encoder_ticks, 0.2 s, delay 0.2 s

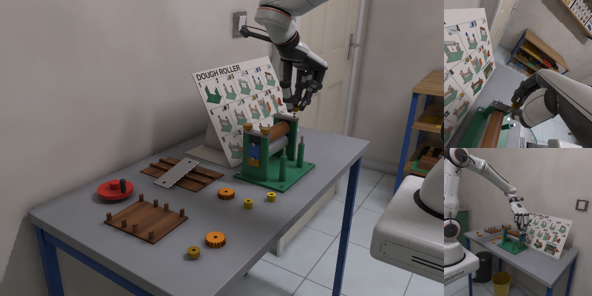R joints 0 6 111 -64 90 88, 514 -133 187, -1 0 -100, -20 -98 0, 15, tips 21 49 176, 34 85 177, 9 86 178, -15 61 79, -31 59 72. Torso joints 483. Base. Camera 51 881 496, 54 -76 -38, -81 -58 1
2047,2119,3308,1319,3073,3053,15,21,49,176,34,85,177,9,86,178,-15,61,79,-31,59,72,483,0,0,2048

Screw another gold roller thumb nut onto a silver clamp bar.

2045,2128,3318,1323,3055,3072,0,21,65,171,32,77,175,9,78,175,-15,61,79,-30,59,72,483,0,0,2048
